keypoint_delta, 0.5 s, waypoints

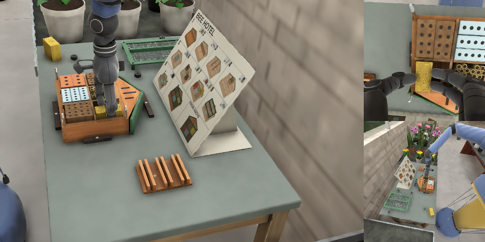R -167 676 947, 1 100 -3, -31 3 95, 28, tips 0 -28 160, 15 23 161, -15 23 161. Base. Camera 754, 4 60 80, 100 -7 0

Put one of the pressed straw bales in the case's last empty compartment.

R499498501504500489497501511t500494500i500508500m500507500 B500500500
